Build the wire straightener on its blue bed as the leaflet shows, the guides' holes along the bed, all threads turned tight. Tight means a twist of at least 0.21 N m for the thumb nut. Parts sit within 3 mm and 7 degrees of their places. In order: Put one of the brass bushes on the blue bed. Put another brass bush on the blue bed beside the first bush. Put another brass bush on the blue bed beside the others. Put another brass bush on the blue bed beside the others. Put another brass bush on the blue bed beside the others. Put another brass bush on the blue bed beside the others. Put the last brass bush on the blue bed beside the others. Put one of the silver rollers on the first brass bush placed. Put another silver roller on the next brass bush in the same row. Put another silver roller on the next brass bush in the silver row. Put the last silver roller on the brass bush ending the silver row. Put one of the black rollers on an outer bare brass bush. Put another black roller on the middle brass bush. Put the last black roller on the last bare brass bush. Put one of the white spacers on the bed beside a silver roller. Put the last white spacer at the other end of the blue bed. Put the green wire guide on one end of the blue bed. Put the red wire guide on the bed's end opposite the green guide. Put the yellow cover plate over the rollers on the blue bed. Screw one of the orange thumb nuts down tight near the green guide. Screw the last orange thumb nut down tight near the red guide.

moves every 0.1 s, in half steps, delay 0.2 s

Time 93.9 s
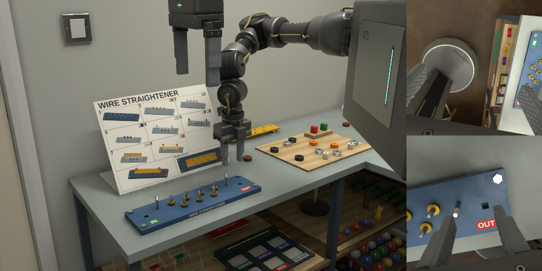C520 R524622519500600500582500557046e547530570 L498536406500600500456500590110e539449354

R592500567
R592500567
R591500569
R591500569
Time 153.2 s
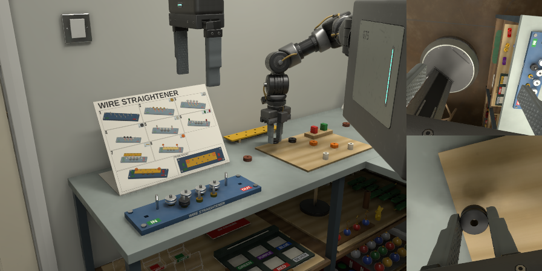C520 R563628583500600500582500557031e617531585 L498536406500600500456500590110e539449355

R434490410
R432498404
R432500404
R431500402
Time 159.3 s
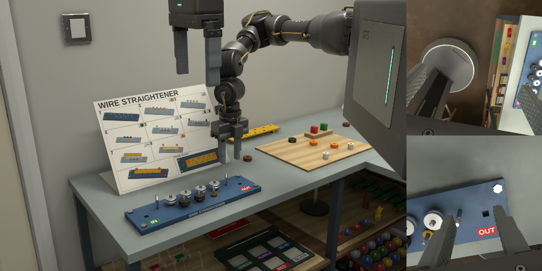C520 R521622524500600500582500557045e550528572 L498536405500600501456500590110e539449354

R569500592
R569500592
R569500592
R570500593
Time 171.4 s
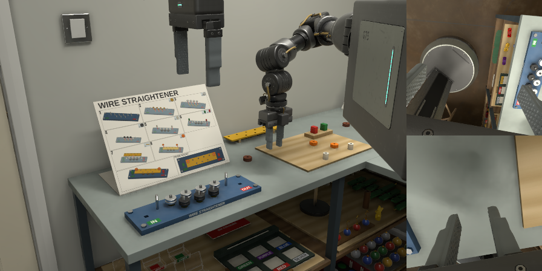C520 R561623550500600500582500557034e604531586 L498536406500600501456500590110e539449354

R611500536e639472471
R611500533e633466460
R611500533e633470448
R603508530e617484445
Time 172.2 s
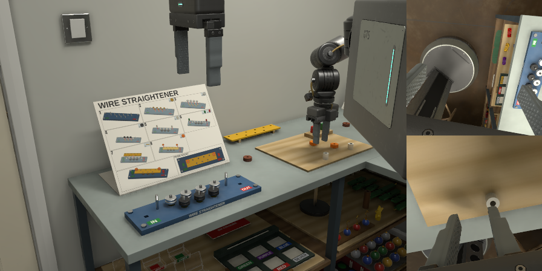C520 R602626563500600500582500557034e654525569 L498536406500600501456500590110e539449354

R513510503
hold
hold
hold
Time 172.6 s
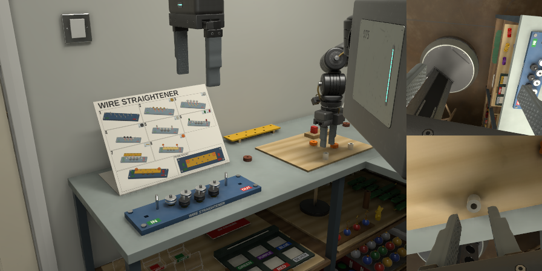C520 R606628564500600500582500557034e657526567 L498536406500600500456500590110e539449354

R499514502
R499532502
R499544502
R499544502
R500534500
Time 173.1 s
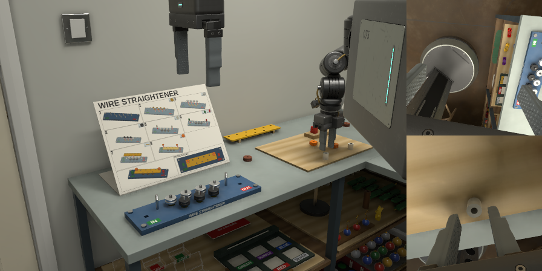C520 R605634564500600500582500557034e656529568 L498536406500600501456500590110e539449354

R500520500
hold
hold
hold
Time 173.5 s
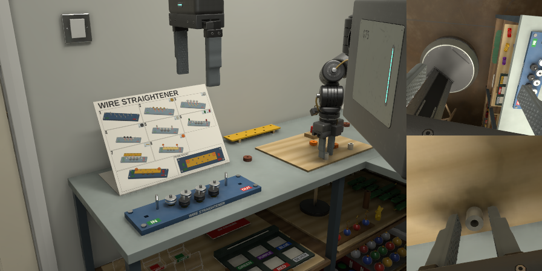C520 R605639564500600500582500557034e655532569 L498536406500600500456500590110e539449354

R501500498500500500476
hold
hold
hold
hold
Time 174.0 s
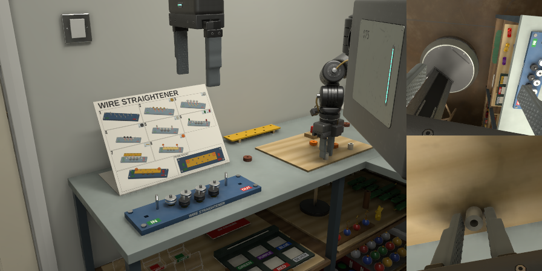C520 R605639564500600500582500557019e655532569 L498536406500600500456500590110e539449354

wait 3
R500482500
R500464500e508482494
R498440499e511466493
R490426497e503458497
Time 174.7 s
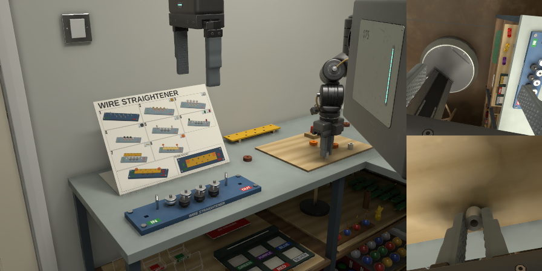C520 R605635564500600500582500557019e656530568 L498536406500600500456500590110e539449354

R463432487e470466520
R433452477e437484541
R405476470e396502561
R393492465e372516565
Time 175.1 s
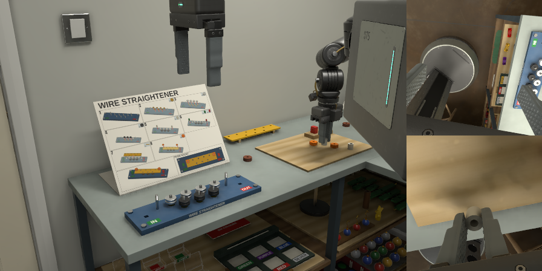C520 R599622562500600500582500557019e651524571 L498535405500600501456499590110e539449354

R388500463e358522560
R389500458e352524548
R390498457
R390498457
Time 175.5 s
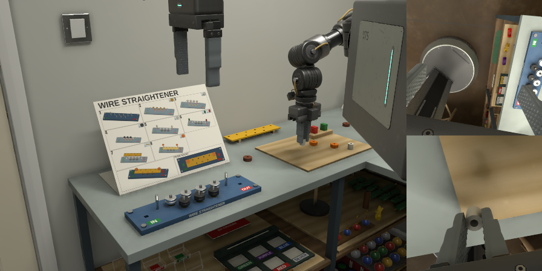C520 R577622555500600500582500557019e623528583 L498536406500600500456500590110e539449354

R390500457
R391500455
R392500451
R394498449
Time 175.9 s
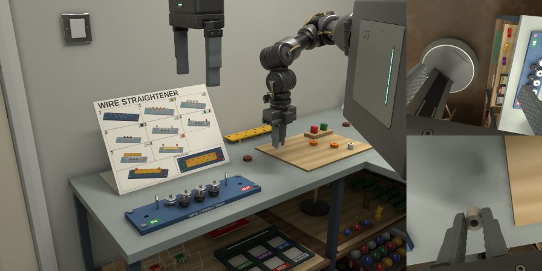C520 R554622546500600500582500557019e594531586 L498536406500600500456500590110e539449354

R396500446e374508470
R397500445e375492460
R397500442e374476451
R398498440e382474445
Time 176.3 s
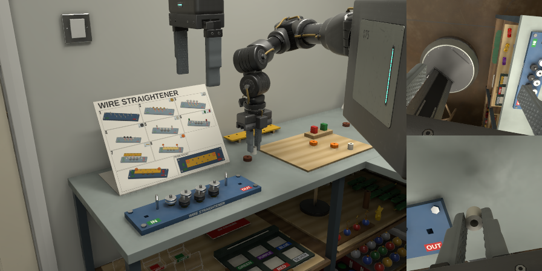C520 R533622535500600500582500557019e567533580 L498536406500600500456500590110e539449354

R400498439
R402498433e399488433
R406500428e404482424
R409500425
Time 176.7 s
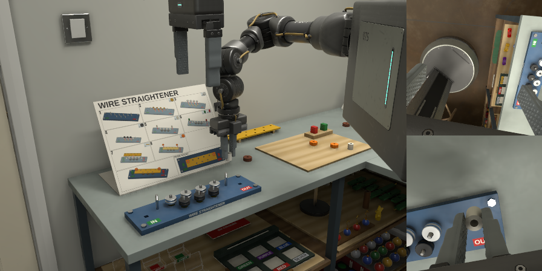C520 R512622523500600500582500557019e544529568 L498536406500600500456500590110e539449355

R414500422
R416498416
R419498416
R419498416
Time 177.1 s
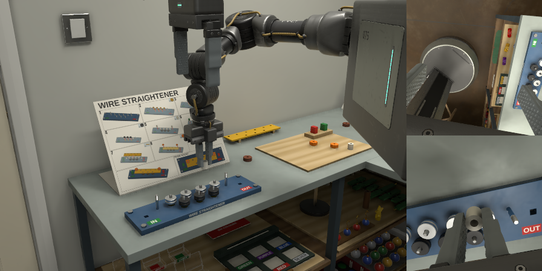C520 R494622507500600500582500557019e526528551 L498536406500600500456500590110e539449354

R419500416
R419500416
R425502424e458500401
R435504435
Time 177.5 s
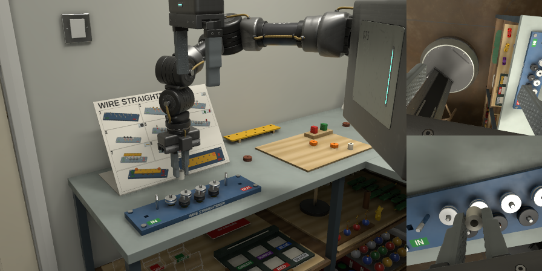C520 R477622490500600500582500557019e514529531 L498536406500600500456500590110e539449354

R450504450
R466504463
R481504482
hold
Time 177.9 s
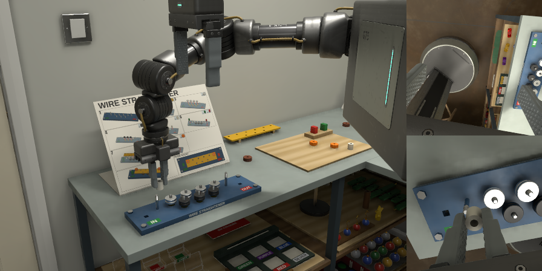C520 R466623479500600500582500557019e508530516 L498536405500600500456500590110e539449354

hold
hold
hold
hold
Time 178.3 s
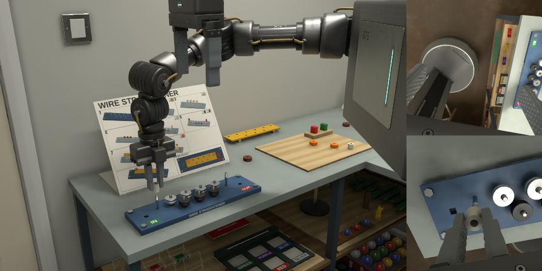C520 R465623478500600500582500557019e508530514 L498536406500600500456500590110e539449354

R502508501
R502516501
R502526501
R500530500
R500528500
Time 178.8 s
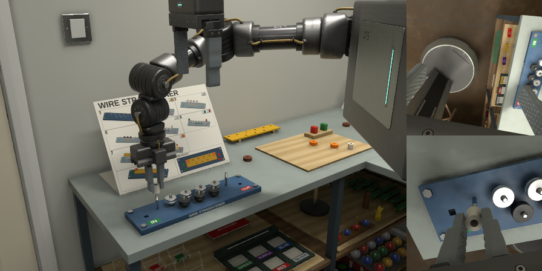C520 R465625478500600500582500557019e508532514 L498536406500600500456500590110e539449354

R500522500
R500514500
hold
R500500500
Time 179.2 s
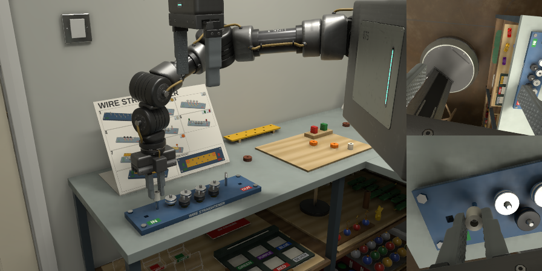C520 R465630478500600500582500557019e508535513 L498536406500600500456500590110e539449354

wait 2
R500508500
R500516500
R500522500
R500524500
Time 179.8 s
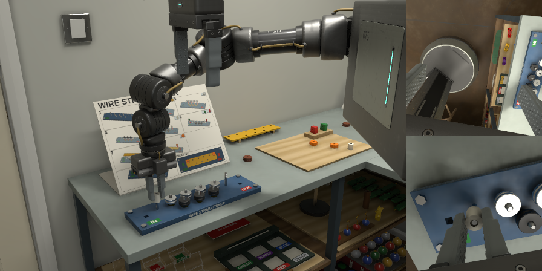C520 R465632478500600500582500557019e508536513 L498536406500600500456500590110e539449354

R500520500
R500514500
hold
hold
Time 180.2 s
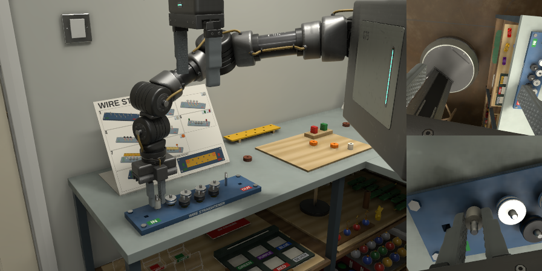C520 R465636478500600500582500557019e508539512 L498536406500600500456500590110e539449354

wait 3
R500500500500500500510
R500500500500500500507
hold
hold
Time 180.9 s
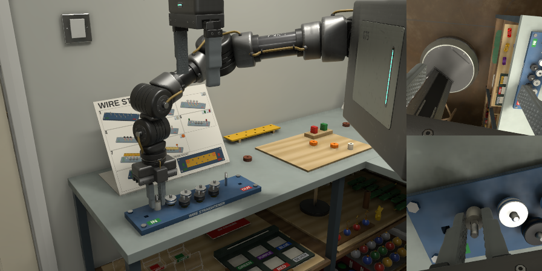C520 R465637478500600500582500557022e508539512 L498536406500600500456500590110e539449354

R501490498
R501474498
R502454501
R502438501
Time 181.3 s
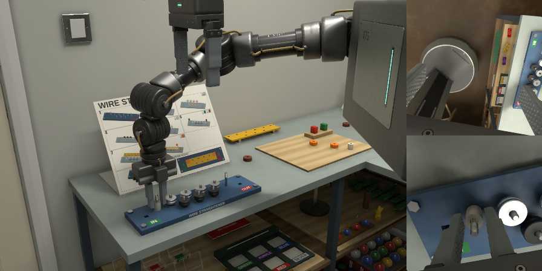C520 R465635478500600500582500557026e508538512 L498536406500600500456500590110e539449354

R517440514500500500508
R541456532
R567478554e524476586
R582490567
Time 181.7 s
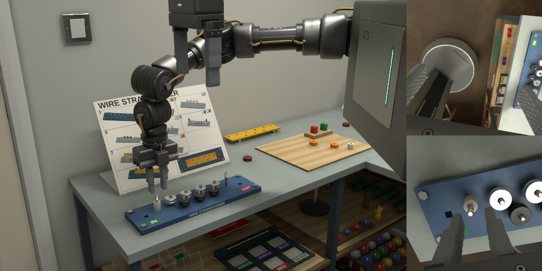C520 R469624481499600500582500557026e510531520 L498536405500600501456500590110e539449354

R591498572
R594500574
R594500572
R594500572
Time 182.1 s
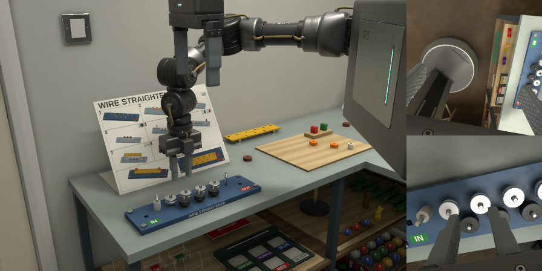C520 R487622495499600500582501557034e519529540 L498536406500600500456500590110e539449354

R594500572
R596502573e571494581
R597502571
R595500570
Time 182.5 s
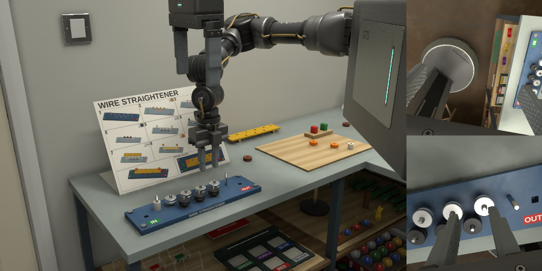C520 R506623510499600500582501557034e533529558 L498536406500600501456500590110e539449354

R595498570
R594500569
R597500568
R598500567
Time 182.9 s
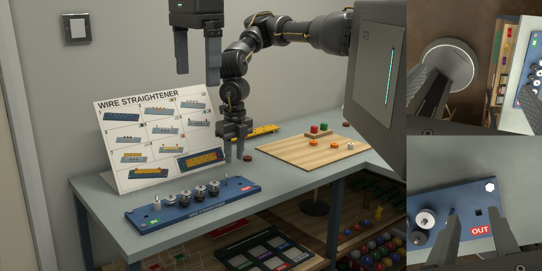C520 R526622524499600500582501557034e552529573 L498536406500600501456500590110e539449354

R598500567
R599500565
R599500565
R599500565
